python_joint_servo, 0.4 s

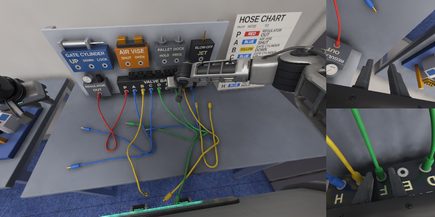R joints 79 29 -105 82 50 -54 72, 594 -136 64, 54 0 -84, 0 100 0, 30. L joints 110 79 -121 120 60 -65 69, 449 380 178, 47 17 -87, -34 94 0, 30. Torso joints 467. Base. Head -7 52. Camera 114 -9 513, 61 -8 -79, -12 -99 0
right.servo_j([1.386, 0.498, -1.835, 1.430, 0.868, -0.942, 1.263])
right.gripper.move(0.030)
left.servo_j([1.923, 1.378, -2.106, 2.090, 1.043, -1.143, 1.200])
left.gripper.move(0.030)
torso.move(0.467)
base.move(0.000, 0.000, 0.000)
head.move(-0.122, 0.907)

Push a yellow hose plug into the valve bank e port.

right.servo_j([1.393, 0.514, -1.833, 1.466, 0.862, -0.958, 1.275])
left.servo_j([1.923, 1.378, -2.106, 2.091, 1.043, -1.143, 1.200])
head.move(-0.123, 0.904)
